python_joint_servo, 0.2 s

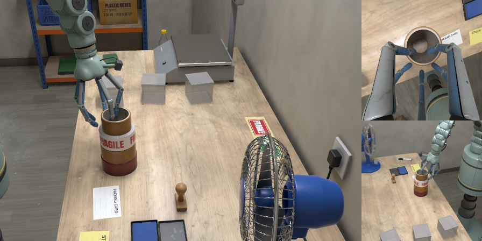R joints -66 10 11 28 129 -13 34, 304 346 171, 21 2 -98, -48 -87 -12, 58, tips 0 -35 191, 34 -11 191, 21 29 191, -21 28 191, -34 -11 191. Torso joints 280. Camera 1116 -323 849, -51 66 -55, 78 62 2
arm.servo_j([-1.149, 0.166, 0.200, 0.494, 2.260, -0.226, 0.586])
arm.gripper.move(0.058)
arm.move_thumb(0.000, -0.035, 0.191)
arm.move_index(0.034, -0.011, 0.191)
arm.move_middle(0.021, 0.029, 0.191)
arm.move_ring(-0.021, 0.028, 0.191)
arm.move_little(-0.034, -0.011, 0.191)
torso.move(0.280)

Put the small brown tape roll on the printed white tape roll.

arm.servo_j([-1.150, 0.156, 0.194, 0.490, 2.309, -0.237, 0.543])
arm.gripper.move(0.062)
arm.move_thumb(0.000, -0.038, 0.191)
arm.move_index(0.036, -0.012, 0.191)
arm.move_middle(0.022, 0.031, 0.191)
arm.move_ring(-0.023, 0.031, 0.191)
arm.move_little(-0.037, -0.012, 0.191)
torso.move(0.279)
